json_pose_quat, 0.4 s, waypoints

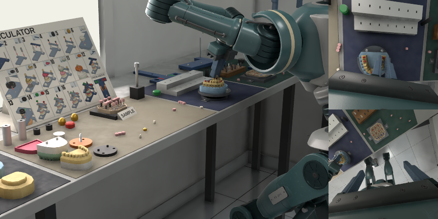R 325 -135 291, 0 0 -100, 0 -100 0, 110. L 363 151 79, 35 2 -94, 14 -99 4, 10. Base. Camera -1057 1313 553, 79 -53 -31, -56 -83 0
{"right": {"position": [0.325, -0.135, 0.291], "rotation": [0.000, -1.000, 0.001, 0.000], "gripper": 0.110}, "left": {"position": [0.363, 0.151, 0.079], "rotation": [0.005, 0.981, 0.075, 0.178], "gripper": 0.010}, "base": [0.000, 0.000, 0.000]}

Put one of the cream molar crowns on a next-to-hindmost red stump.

{"right": {"position": [0.325, -0.136, 0.291]}, "left": {"position": [0.364, 0.150, 0.075], "gripper": 0.008}}
